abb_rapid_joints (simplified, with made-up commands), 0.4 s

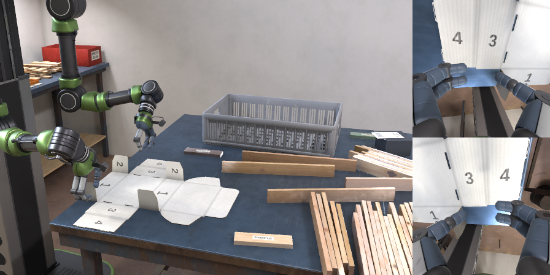R joints 13 -1 104 51 -111 88, 436 -196 76, -1 16 -99, 8 -98 -16, 45, tips 0 -31 130, 12 30 131, -12 31 131. L joints 14 -8 111 51 -105 94, 405 193 77, 1 -16 -99, 8 -98 16, 44, tips 0 31 130, 12 -31 131, -12 -30 131. Torso joints 684. Base. Camera 1251 -1221 717, -36 87 -34, 93 38 -1
T_ROB_R: MoveAbsJ [12.7,-1.4,103.6,51.0,-110.8,88.4], v10, fine, tool0;
T_ROB_R: g_MoveTo 44.7;
T_ROB_R: Set_thumb [0.0,-31.4,129.7];
T_ROB_R: Set_index [11.5,30.1,131.0];
T_ROB_R: Set_middle [-11.5,30.6,130.7];
T_ROB_L: MoveAbsJ [13.7,-8.4,110.9,50.7,-105.1,93.8], v10, fine, tool0;
T_ROB_L: g_MoveTo 44.4;
T_ROB_L: Set_thumb [0.0,31.2,129.7];
T_ROB_L: Set_index [11.5,-30.5,130.7];
T_ROB_L: Set_middle [-11.5,-30.1,130.7];
Set_torso [684.0];
Set_base [0.0,0.0,0.0];

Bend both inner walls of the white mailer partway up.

T_ROB_R: MoveAbsJ [16.8,7.2,86.6,43.0,-107.2,77.0], v300, fine, tool0;
T_ROB_R: g_MoveTo 45.2;
T_ROB_R: Set_thumb [0.0,-31.0,129.3];
T_ROB_R: Set_index [11.5,30.4,131.3];
T_ROB_R: Set_middle [-11.5,30.9,130.9];
T_ROB_L: MoveAbsJ [19.7,-0.6,95.6,44.0,-103.8,82.3], v300, fine, tool0;
T_ROB_L: g_MoveTo 44.8;
T_ROB_L: Set_thumb [0.0,31.2,129.2];
T_ROB_L: Set_index [11.5,-30.3,130.7];
T_ROB_L: Set_middle [-11.5,-29.7,131.1];
Set_base [0.0,-0.1,0.0];
